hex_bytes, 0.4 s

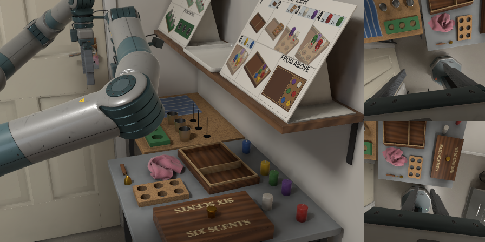R -129 450 1074, 6 100 1, 30 -1 -96, 39. L -324 436 1430, 0 100 0, 30 0 -95, 128. Base. Camera 751, 0 39 92, 100 1 0

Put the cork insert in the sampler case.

7DD6A6C1B80297A80BB1B800800800800800800000800800800
